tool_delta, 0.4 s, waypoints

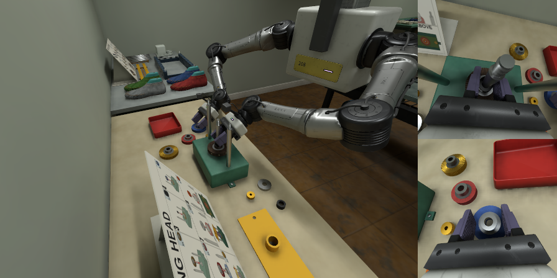R -74 534 858, -72 54 -44, -52 0 85, 52. L 16 441 593, -79 54 -29, -34 0 94, 27. Base. Camera 572, -2 60 80, 100 4 0

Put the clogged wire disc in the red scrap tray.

R515447440504500497500 L579500449500500500473 B500500500
